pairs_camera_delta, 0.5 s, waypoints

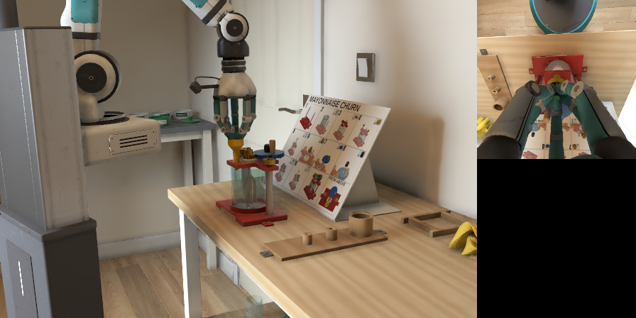R -6 -64 1322, 3 98 20, 56 -19 81, 9, tips 0 -13 147, 12 -4 147, 7 10 146, -7 10 147, -12 -3 147. Base. Camera 1285, -3 -98 -22

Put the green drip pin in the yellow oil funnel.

position x=+0 y=+0 z=+0 rotation rx=+0.5 ry=+0.0 rz=+0.4 grip=+4 thumb thumb_x=+0 thumb_y=-2 thumb_z=+0 index index_x=+2 index_y=+0 index_z=+0 middle middle_x=+1 middle_y=+2 middle_z=+0 ring ring_x=-1 ring_y=+2 ring_z=+0 little little_x=-2 little_y=-1 little_z=+0 | base forward=+0 left=+0 turn_left=+0.0
